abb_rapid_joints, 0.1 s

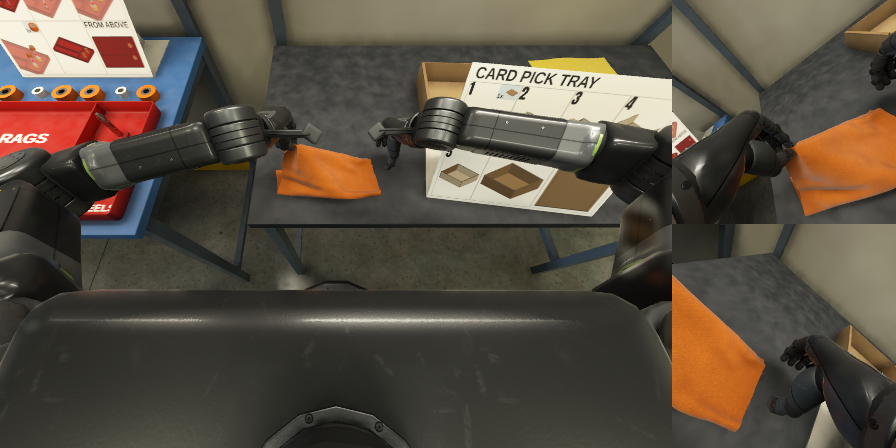R joints 73 46 -91 114 40 -62 72, 467 -124 69, -2 9 -100, 99 17 0, 60, tips 15 9 124, 21 84 126, 4 84 125, -13 84 122, -27 86 109. L joints 62 43 -75 128 26 -84 79, 442 106 129, 15 -8 -98, -99 3 -16, 0, tips 17 -46 122, 23 -58 126, 5 -53 124, -13 -50 121, -27 -51 110. Torso joints 326. Base. Head 0 66. Camera 61 0 572, 39 0 -92, 0 -100 0
T_ROB_R: MoveAbsJ [72.8,46.3,-91.1,113.9,39.6,-61.5,71.8], vmax, fine, tool0;
T_ROB_R: g_MoveTo 59.8;
T_ROB_R: Set_thumb [15.0,9.3,124.5];
T_ROB_R: Set_index [21.0,84.1,125.6];
T_ROB_R: Set_middle [4.0,84.2,125.2];
T_ROB_R: Set_ring [-12.7,84.2,122.0];
T_ROB_R: Set_little [-27.3,86.3,109.2];
T_ROB_L: MoveAbsJ [62.2,43.1,-75.0,127.5,25.8,-84.1,78.6], vmax, fine, tool0;
T_ROB_L: g_MoveTo 0.0;
T_ROB_L: Set_thumb [17.4,-45.5,121.8];
T_ROB_L: Set_index [22.8,-57.8,126.1];
T_ROB_L: Set_middle [4.7,-52.5,123.7];
T_ROB_L: Set_ring [-12.5,-49.5,121.5];
T_ROB_L: Set_little [-27.2,-51.2,109.5];
Set_torso [325.5];
Set_base [0.0,0.0,0.0];
Set_head [0.0,66.0];

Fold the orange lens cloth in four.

T_ROB_R: MoveAbsJ [73.0,46.9,-90.8,114.2,40.4,-61.1,71.1], vmax, fine, tool0;
T_ROB_R: g_MoveTo 60.2;
T_ROB_R: Set_thumb [15.0,9.1,124.4];
T_ROB_R: Set_index [21.0,84.5,125.6];
T_ROB_R: Set_ring [-12.7,84.5,122.0];
T_ROB_R: Set_little [-27.2,87.1,109.2];
T_ROB_L: MoveAbsJ [66.2,42.8,-71.5,130.6,30.4,-88.0,76.9], vmax, fine, tool0;
T_ROB_L: Set_thumb [21.2,-77.9,101.7];
T_ROB_L: Set_index [19.8,-32.7,114.5];
T_ROB_L: Set_middle [5.0,-44.1,119.4];
T_ROB_L: Set_little [-27.0,-51.2,109.5];
